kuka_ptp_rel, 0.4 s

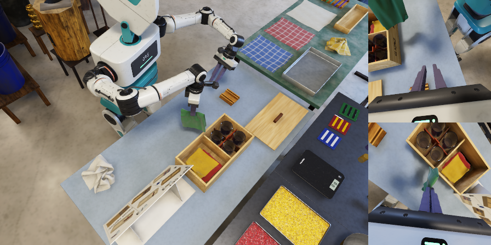R joints 115 17 -102 88 -69 89 45, 463 -59 232, 3 -5 -100, 39 -92 6, 3. L joints 80 63 -74 97 115 -89 -73, 427 242 161, -15 -47 -87, -95 31 0, 22. Torso joints 368. Base. Camera 758 -686 1211, -26 48 -84, 85 53 4

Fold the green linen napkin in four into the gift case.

R: PTP_REL {A1 -0.04, A2 0.18, A3 0.22, A4 -0.96, A5 -0.46, A6 0.74, A7 -3.86}
R: GRIP(0.0)
